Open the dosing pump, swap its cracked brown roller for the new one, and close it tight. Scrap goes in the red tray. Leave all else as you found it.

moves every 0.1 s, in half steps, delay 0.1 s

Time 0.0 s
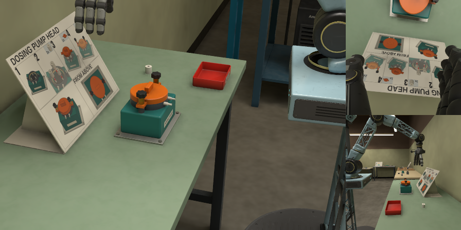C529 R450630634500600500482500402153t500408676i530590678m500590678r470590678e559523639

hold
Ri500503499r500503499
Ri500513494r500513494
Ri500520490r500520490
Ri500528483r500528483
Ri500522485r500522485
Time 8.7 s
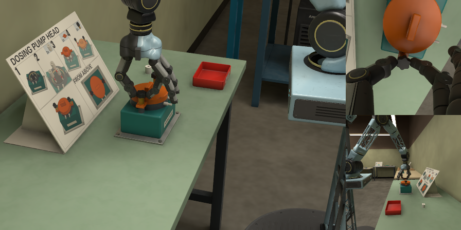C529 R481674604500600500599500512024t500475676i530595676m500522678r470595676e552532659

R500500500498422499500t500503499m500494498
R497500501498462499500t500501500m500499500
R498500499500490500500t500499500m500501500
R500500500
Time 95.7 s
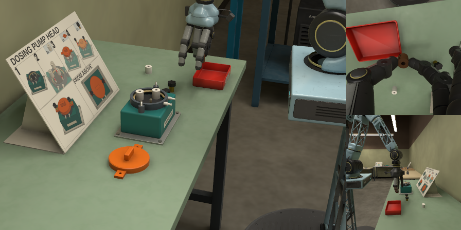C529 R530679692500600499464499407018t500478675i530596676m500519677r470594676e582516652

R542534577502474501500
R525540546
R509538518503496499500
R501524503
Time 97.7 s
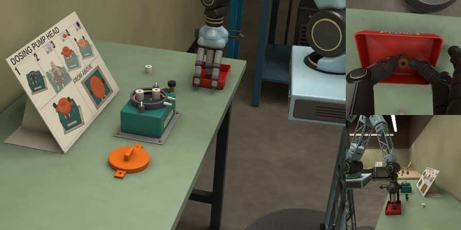C529 R537702703500600500475500403020t500477675i530595677m500520677r470594676e569527671

Rt500499500
Rt500499500m500500499
Rt500497500m500502500
Rt500496500m500504500
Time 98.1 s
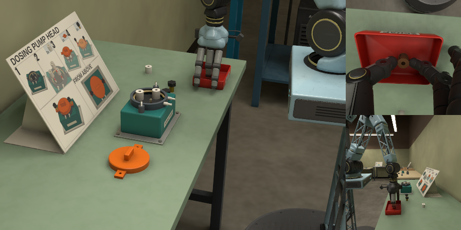C529 R537702703500600500475500403023t500475675i530595677m500522677r470594676e569527671

hold
Ri500513493m500503500r500513493
Rt500498500i500519490r500520489
R500494500i500519489m500502501
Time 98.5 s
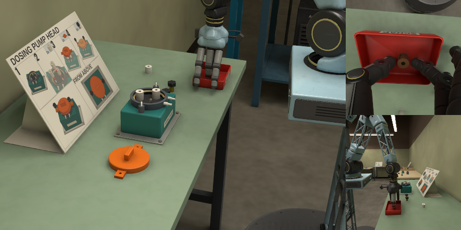C529 R537702703500600500475500403030t500472675i530606671m500525677r470605671e569527671

R500478500i500514490r500514490
R500460500r500512491
R498444499i500505496r500510492
R482442505500506500500t500498500i500505496m500502500
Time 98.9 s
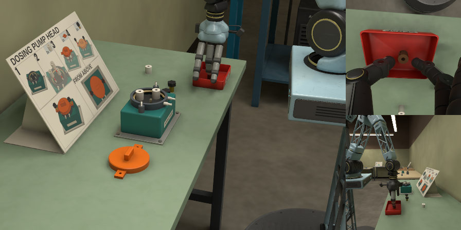C529 R537694703500600500475500403033t500471675i530616664m500527678r470622659e575522666

R443458513500528500500i500505496e488494471
R409480521498546499500i500505496e449514481
R391492526499554497500i500505496e434528491
R390494528501554498500e431532492
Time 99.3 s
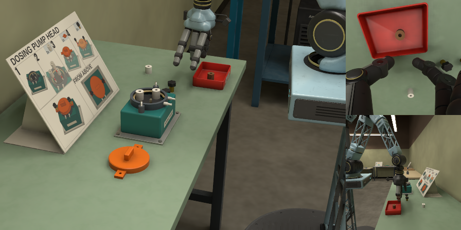C529 R520688707500600500448500415036t500470675i530622659m500529678r470624657e567524662

R391494526502554501500r500501500e431534492
R389496525502554501500e429536492
R388496527502554501500e429540492
R393500524501552503500e432544490
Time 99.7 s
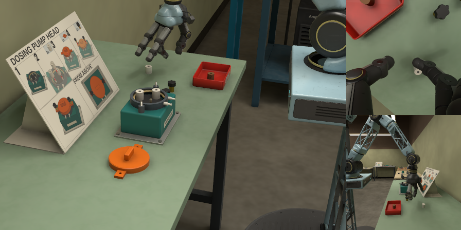C529 R495687712501600500417501444036t500470676i530625657m500529678r470625657e552532660

R409512521501546503500
R430526515499536502500
R461534510499518502500
R488532505
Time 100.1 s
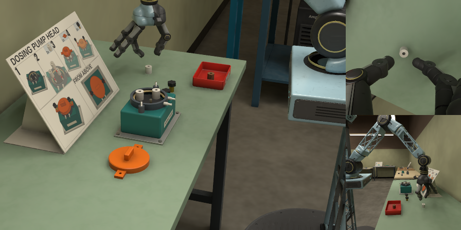C529 R480691716501600499405500468036t500470675i530625657m500529678r470625657e540542660

R500516500
R503504499502500501500
hold
hold
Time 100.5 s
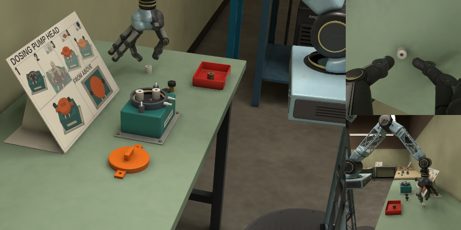C529 R480693716500600500405500468036t500470675i530625657m500529678r470625657e539542660

R504512501t500501500m500498500
R504526501t500502500i500499501m500495499r500499501
R503534499t500501500i500500499m500499500r500499500
R503536499t500502500i500499500m500496499r500499501
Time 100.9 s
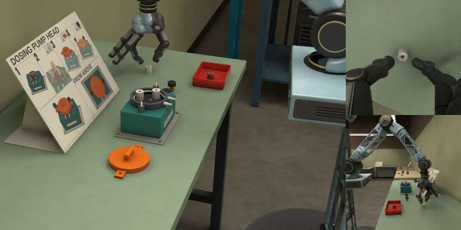C529 R480698716500600500405500468032t500471675i530624658m500526678r470624658e537545662

R503530499t500500501i500501499m500501500r500501499
R500522500t500501500m500499500
R500510500t500504500m500496500
Rt500505500
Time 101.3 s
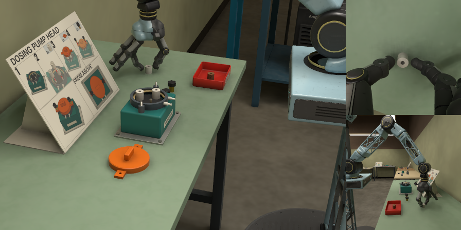C529 R480703716500600500405500468030t500472676i530625656m500525678r470625657e535547663

Rt500505500m500496500
Rt500505500m500496500
Rt500502499i500499501m500497499r500499501
Rt500511496i500495505m500484494r500495505
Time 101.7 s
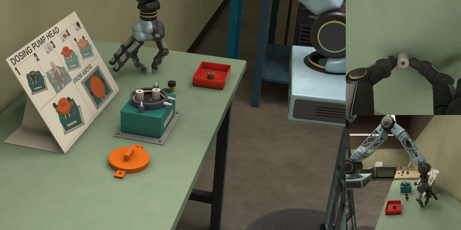C529 R480703716500600500405500468022t500476676i530625657m500521678r470625657e535547663

R500496500t500518493i500493506m500472488r500493506
R500478500t500519492i500493506m500472487r500493506
R500456500t500518493i500492506m500473488r500492506
R500426500t500517493i500492506m500475489r500492506
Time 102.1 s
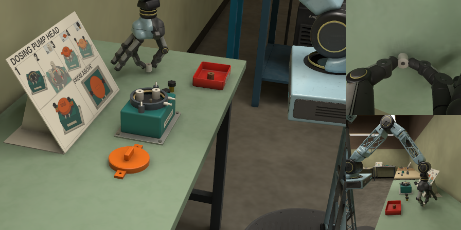C529 R480698716500600500405500468017t500478675i530617663m500518677r470617664e537544662

R501404492t500516494i500492506m500476490r500492506
R502402463i500492505r500492505
R504416430t500515494i500492505m500477490r500492505e545448439
R505446401i500493504r500494504e537456430
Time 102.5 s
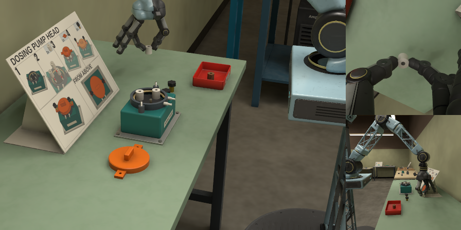C529 R481679708499600500405500468017t500478675i530607670m500519677r470607671e548533652

R507472382t500515495i500493504m500478491r500493504e532464433
R508486377t500514495i500494503r500495502e530470438
R508486377i500495502r500498501e532472441
R508486377i500496502r500497501e531476443
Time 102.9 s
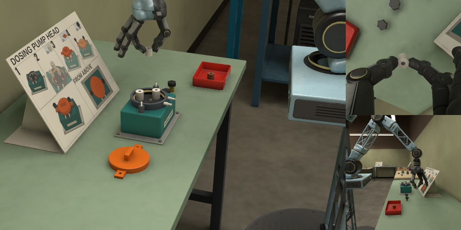C529 R483674681500600501405500468018t500478675i530599674m500519677r470600674e555526638

R508486377498502499500i500496502m500479491r500496502
R508486377
R508486377
R508486377t500513495i500498500m500479492r500498501
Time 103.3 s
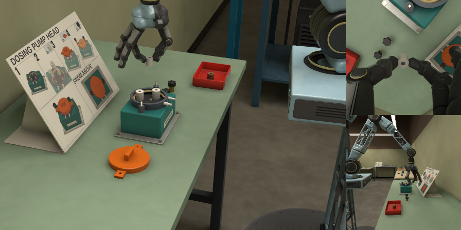C529 R484671654499600500405500469018t500478675i530596676m500519677r470597676e563521627

R508488377
R506486376500502500500
R508488377r500499500
R509498387
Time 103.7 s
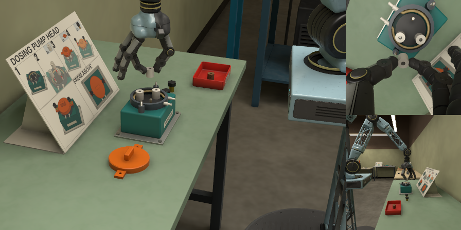C529 R486668627499600501405500470018t500478675i530594676m500519677r470595676e569518618

R505510405m500480492r500499500
R502526442
R502534475e476512482
R501524496t500512496m500481492
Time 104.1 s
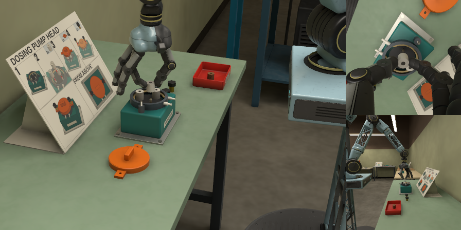C529 R487673613500600501405500470018t500478675i530594676m500519677r470594676e567520612

R500508500498500499500
hold
hold
R499500502
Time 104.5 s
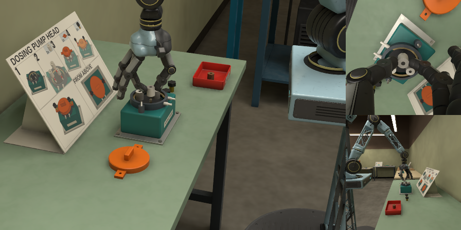C529 R487674613500600500405500470018t500478675i530594676m500519677r470594676e566520612

R501504503
R501508503
R502510501
R500510500
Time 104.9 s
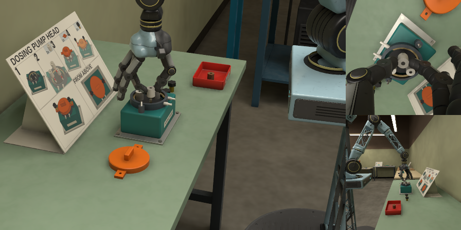C529 R488675613500600500405500470018t500478675i530594676m500519677r470594676e565521612

R500510500
R500512500
R500512500
R500510500
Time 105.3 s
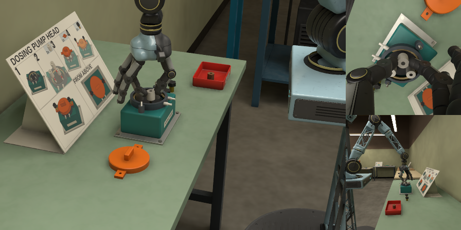C529 R487678613500600500405500470018t500478675i530594676m500519677r470594676e563522611

R502510501
R502510501
R500510500
R500510500
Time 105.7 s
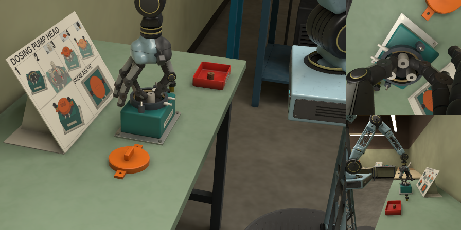C529 R488680613500600500405500470018t500478675i530594676m500519677r470594676e561523611

R500512500
R500510500
R500506500
hold
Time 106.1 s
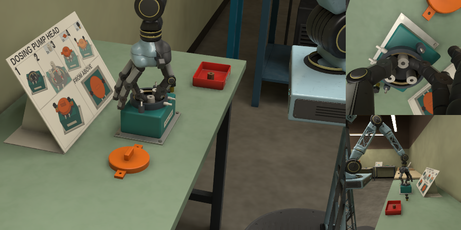C529 R487682613500600500405500470018t500478675i530594676m500519677r470594676e560523611

hold
Rt500506498m500490497
Rt500501500m500499500
Rt500499500m500501500
hold
Rt500499500m500501500
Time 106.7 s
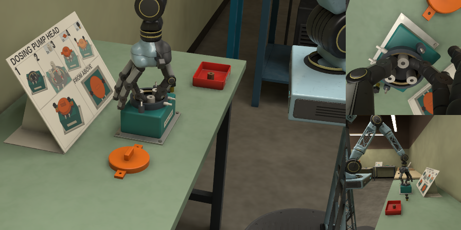C529 R488682613500600500405500470021t500476676i530594676m500520678r470594676e560523611

Rt500499500i500502499m500501500r500502499
Rt500497500m500503500
R499498502
R499482502i500505498r500505498
R500464500t500501500i500512494m500499500r500512494
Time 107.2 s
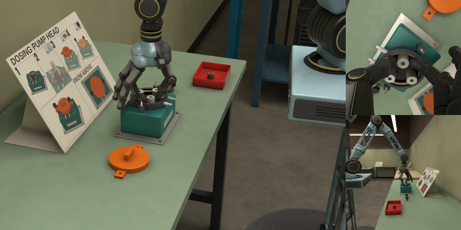C529 R487682613500600500405500470027t500474676i530596675m500523678r470596676e561523611

R499444496i500516491m500499500r500519489
R497440484500504500500t500501500i500516490m500500501r500516490
R487472450500520500500i500514491r500515489
R473510414501534498500i500511492m500501500r500511491
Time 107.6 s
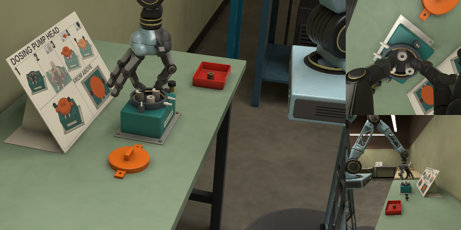C529 R487671610499600500404499473026t500475676i530613666m500523678r470614665e567520610

R467534393501540498500i500509493
R470536391502540501500r500505496
R473534395499540502500e472536424
R471536394499538502500
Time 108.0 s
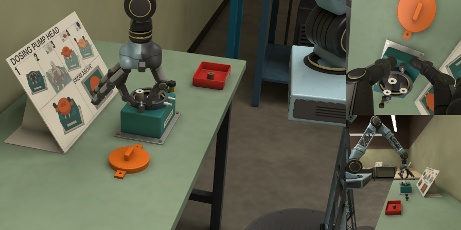C529 R481677588500600501400500503026t500475676i530624658m500524678r470624657e560527595

R475544408500534500500
R481548429499528502500
R490546461
R496538486497504501500
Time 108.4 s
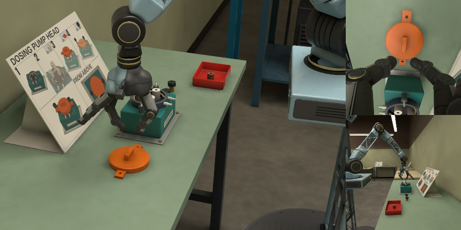C529 R475687569500600501403500526026t500475676i530624657m500524678r470625657e554536582

R500522500
hold
hold
hold
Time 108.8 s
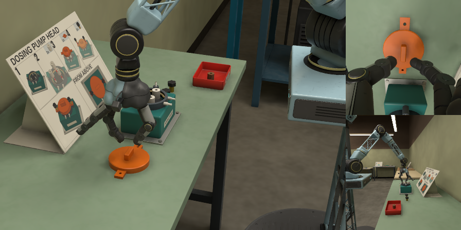C529 R475691569500600500404500527026t500475676i530624657m500524678r470625657e552537582

hold
R500500500
R500508500t500501500m500499500
R497520501500498500500t500504499i500498501m500494498r500498501
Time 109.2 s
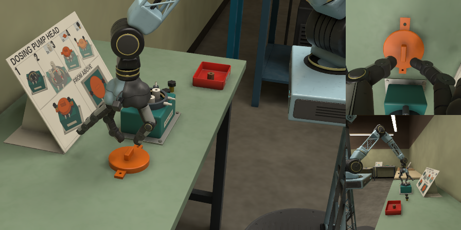C529 R475691569500600500404500527026t500475676i530624657m500524678r470625657e552537582

R496530501t500501500i500500499m500499500r500499500
R498536499t500504499i500498501m500494498r500498502
R500536500t500499500i500502498m500502501r500502499
R500528500t500499501i500502499
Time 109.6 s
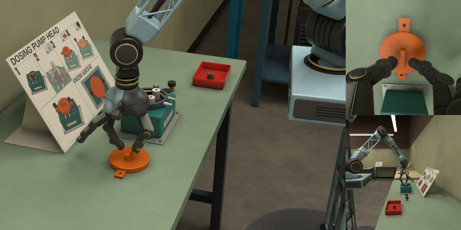C529 R475699569500600500403500526019t500477675i530623658m500519677r470624658e547541581

R499516502t500501501m500500502
Rt500504501m500497501
Rm500495500
Rt500505500m500494500
